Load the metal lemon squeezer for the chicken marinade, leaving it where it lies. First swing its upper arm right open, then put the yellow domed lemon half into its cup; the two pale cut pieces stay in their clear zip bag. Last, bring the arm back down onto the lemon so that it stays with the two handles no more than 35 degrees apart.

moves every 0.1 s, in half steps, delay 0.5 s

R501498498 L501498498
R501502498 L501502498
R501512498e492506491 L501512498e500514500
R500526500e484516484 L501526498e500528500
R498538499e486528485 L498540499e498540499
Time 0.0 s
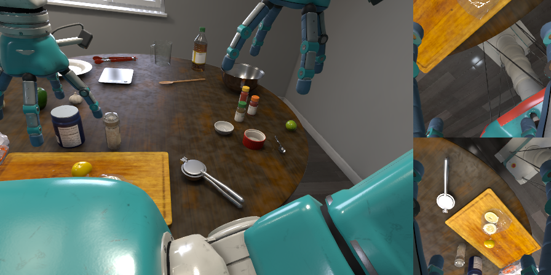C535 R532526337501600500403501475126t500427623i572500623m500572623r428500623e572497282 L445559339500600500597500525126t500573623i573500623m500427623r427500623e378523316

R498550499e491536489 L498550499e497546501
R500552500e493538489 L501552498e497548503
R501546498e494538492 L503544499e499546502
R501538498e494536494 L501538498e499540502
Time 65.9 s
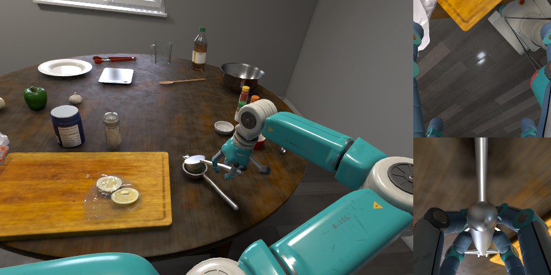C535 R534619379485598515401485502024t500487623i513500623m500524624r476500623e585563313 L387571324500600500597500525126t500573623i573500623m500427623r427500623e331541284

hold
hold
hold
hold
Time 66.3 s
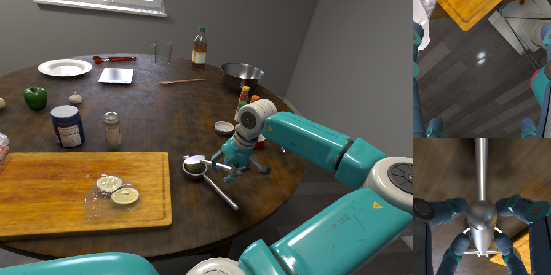C535 R534619379485598515401485502049t500468623i529500623m500531624r469500624e585563313 L387571324500600500597500525126t500573623i573500623m500427623r427500623e331541284

hold
R501496498
R501486496
R504474493
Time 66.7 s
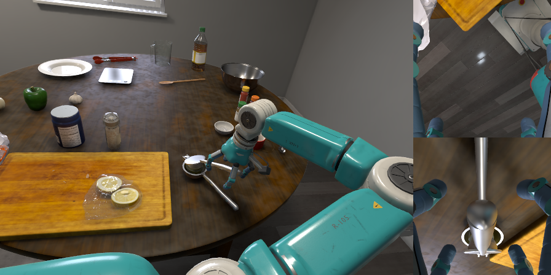C535 R534618379485598515401485502088t500449623i550500623m500551624r449500624e585563313 L387571324500600500597500525126t500573623i573500623m500427623r427500623e331541284

R510452489
R515432486
R516424484
R516426484501500498500
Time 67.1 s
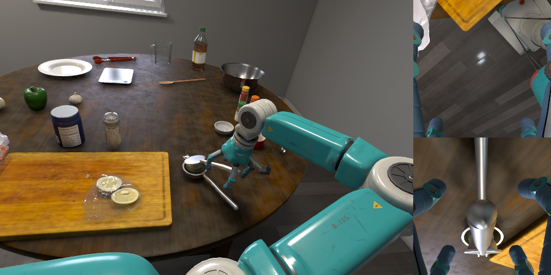C535 R534618379485598515401485502089t500449623i551500623m500551623r449500623e585563313 L387571324500600500597500525126t500573623i573500623m500427623r427500623e331541284

R513444487
R507464492
hold
R501494498
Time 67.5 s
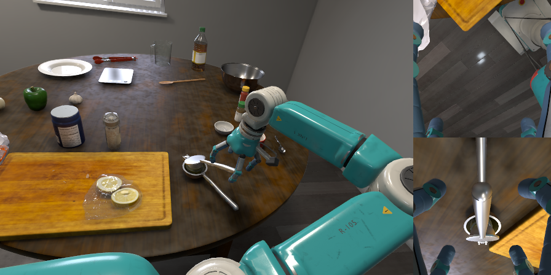C535 R537607376485598515401485502089t500449623i551500623m500551623r449500623e586561310 L387571324500600500597500525126t500573623i573500623m500427623r427500623e331541284

hold
hold
hold
hold
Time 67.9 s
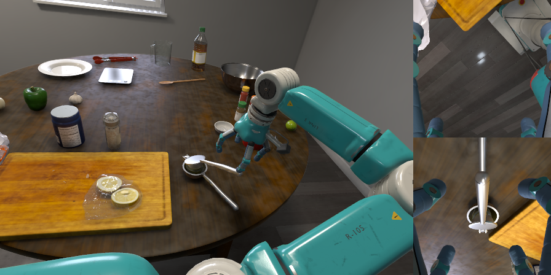C535 R539597374486598516401485502089t500449623i551500623m500551623r449500623e586559308 L387571324500600500597500525126t500573623i573500623m500427623r427500623e331541284

hold
hold
hold
hold
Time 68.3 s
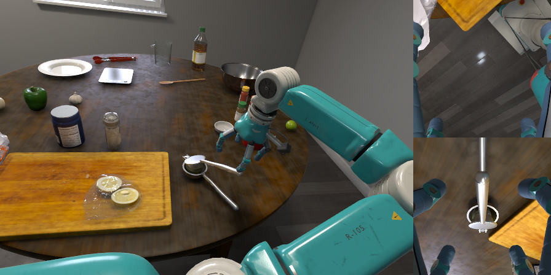C535 R539597374486598516401485502089t500449623i551500623m500551623r449500623e586559308 L387571324500600500597500525126t500573623i573500623m500427623r427500623e331541284

hold
hold
hold
hold
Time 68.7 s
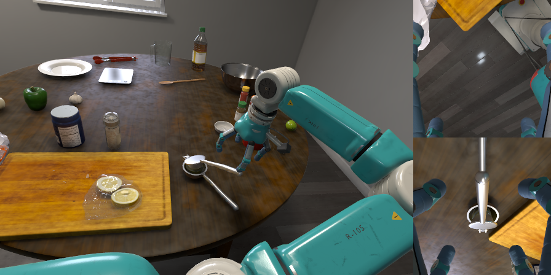C535 R539597374486598516401485502089t500449623i551500623m500551623r449500623e586559308 L387571324500600500597500525126t500573623i573500623m500427623r427500623e331541284

hold
hold
hold
hold
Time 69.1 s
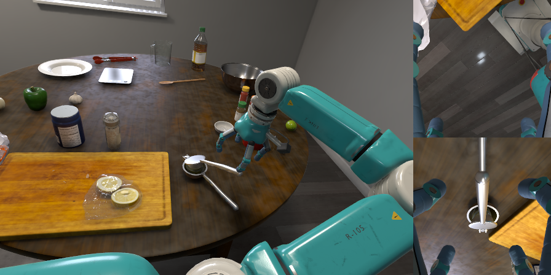C535 R539597374486598516401485502089t500449623i551500623m500551623r449500623e586559308 L387571324500600500597500525126t500573623i573500623m500427623r427500623e331541284

hold
hold
hold
hold
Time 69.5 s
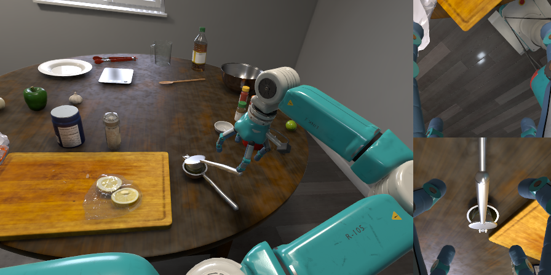C535 R539597374486598516401485502089t500449623i551500623m500551623r449500623e586559308 L387571324500600500597500525126t500573623i573500623m500427623r427500623e331541284

done
